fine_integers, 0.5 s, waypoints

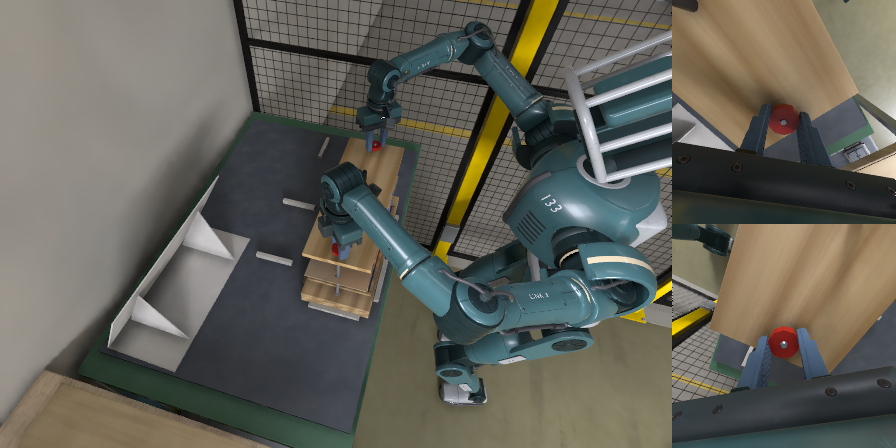R 493 -207 272, 0 0 -100, 85 53 0, 31. L 546 152 273, 0 0 -100, -52 85 0, 31. Base. Camera 500 631 985, 7 -60 -79, -99 -13 1
49259,-20716,27155,-15233,-27438,-52,3056,54647,15201,27272,8533,-30233,-27,3060,0,0,0

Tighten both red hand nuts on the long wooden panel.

49342,-20656,27355,-20535,-23735,-67,32,54610,15202,27273,2222,-31334,-33,0,23,6,4
